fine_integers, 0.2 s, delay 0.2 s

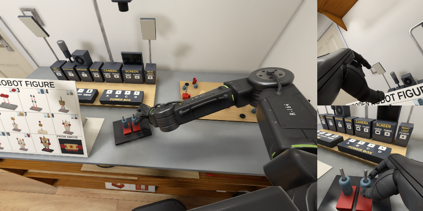R 466 12 905, 10 61 -78, 99 -15 1, 8, tips 13 24 105, 13 52 106, 5 37 56, -8 35 51, -18 34 46. L 460 362 1176, 78 -19 -60, -62 -13 -77, 36, tips 13 -6 104, 13 -73 105, 5 -37 62, -8 -34 55, -18 -33 50. Base. Head -12 48. Camera 129 -16 1349, 65 -14 -74, -21 -98 0
46629,1169,90473,-19866,-17116,-6988,803,1266,2387,10472,1290,5219,10631,534,3680,5638,-838,3463,5053,-1796,3378,4552,46010,36215,117611,-17735,17083,-10681,3635,1295,-583,10429,1272,-7279,10543,491,-3676,6245,-803,-3367,5513,-1773,-3274,4992,0,0,0,-2165,8370

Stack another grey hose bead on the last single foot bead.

46627,1161,90419,-19869,-17109,-6980,1196,1274,2092,10484,1270,5506,10654,530,3675,5620,-847,3478,5046,-1745,3377,4590,46019,36190,117621,-17725,17087,-10665,3654,1298,-578,10428,1279,-7206,10541,492,-3677,6254,-786,-3387,5450,-1756,-3273,5004,-5,-7,-5,-2166,8370
